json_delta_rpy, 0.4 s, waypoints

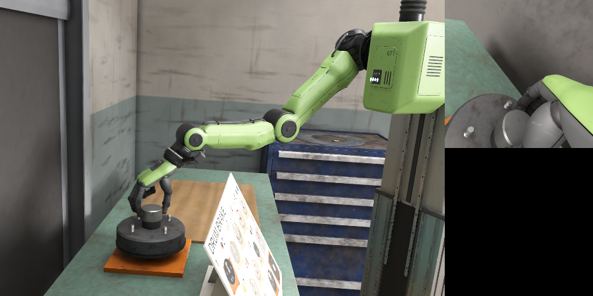R 709 -182 957, 0 0 -100, 100 -6 0, 48, tips 16 16 125, 23 79 125, 6 79 125, -10 43 56. Base. Camera 1046 830 1380, -46 -86 -22, -89 46 6

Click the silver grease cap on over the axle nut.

{"arm": {"position": {"x": 0.2, "y": -0.1, "z": 3.8}, "grip": 0.54, "thumb": {"thumb_x": 0.1, "thumb_y": -2.6, "thumb_z": 0.0}, "index": {"index_x": 0.4, "index_y": 2.4, "index_z": 0.1}, "middle": {"middle_x": 0.0, "middle_y": 2.3, "middle_z": 0.1}, "ring": {"ring_x": 0.0, "ring_y": -0.2, "ring_z": 0.4}}}
